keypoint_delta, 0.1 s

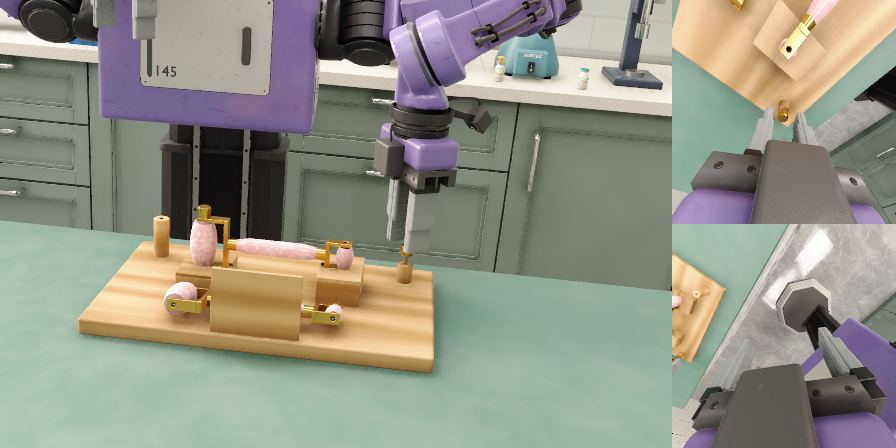R -269 182 1187, 0 100 0, -67 0 74, 94. L 110 362 946, 0 100 0, -41 0 91, 31. Camera 437, 3 35 94, 100 -7 0

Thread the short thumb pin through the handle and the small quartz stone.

R500500500 L500509500
